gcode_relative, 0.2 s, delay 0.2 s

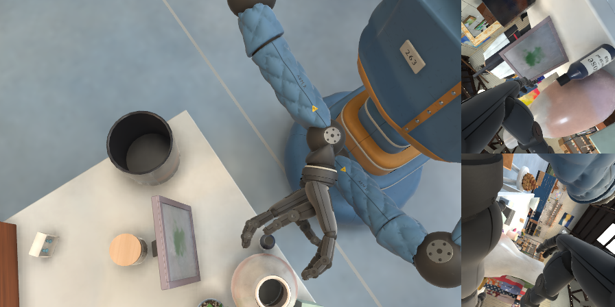R 568 127 303, 96 15 -25, -13 99 8, 87, tips 17 -5 124, 28 99 125, 6 99 125, -17 99 121. L 563 126 185, 56 82 -8, -83 56 -5, 96, tips 17 36 107, 32 -130 106, 6 -131 107, -20 -131 104. Camera 670 90 1127, -13 -21 -97, -84 55 -1

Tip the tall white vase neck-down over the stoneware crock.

T1 G91 G1 X0.1 Y7.9 Z-6.0 A-0.7 B-1.0 C1.0 S87.5
T2 G91 G1 X3.7 Y-0.3 Z-4.9 A1.3 B-0.1 C0.2 S96.0
